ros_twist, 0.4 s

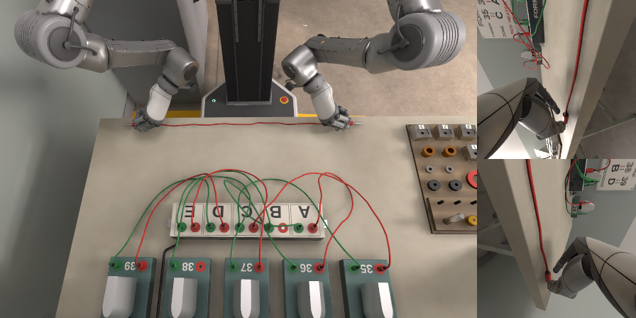R 401 -346 25, 0 -82 -57, 100 1 0, 8, tips 16 33 134, 16 68 135, 7 47 81, -11 43 72. L 402 302 26, 0 82 -57, -100 1 0, 8, tips 16 -33 134, 17 -68 136, 7 -47 80, -11 -43 71. Base. Camera 888 8 844, -40 -4 -92, -1 100 -4

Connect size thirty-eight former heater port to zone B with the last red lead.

right_twist: {linear: {x: -0.002, y: 0.000, z: -0.037}, angular: {x: 0.00, y: 0.00, z: 0.00}}
right_gripper: {position: 0.008}
right_thumb: {thumb_x: 0.000, thumb_y: 0.000, thumb_z: 0.000}
right_index: {index_x: 0.000, index_y: 0.000, index_z: 0.000}
right_middle: {middle_x: 0.000, middle_y: 0.000, middle_z: 0.000}
right_ring: {ring_x: 0.000, ring_y: 0.000, ring_z: 0.000}
left_twist: {linear: {x: -0.001, y: 0.000, z: -0.040}, angular: {x: 0.00, y: 0.00, z: 0.00}}
left_gripper: {position: 0.008}
left_thumb: {thumb_x: 0.000, thumb_y: 0.000, thumb_z: 0.000}
left_index: {index_x: 0.000, index_y: 0.000, index_z: 0.000}
left_middle: {middle_x: 0.000, middle_y: 0.000, middle_z: 0.000}
left_ring: {ring_x: 0.000, ring_y: 0.000, ring_z: 0.000}
cmd_vel: {linear: {x: 0.000, y: 0.000}, angular: {z: 0.000}}
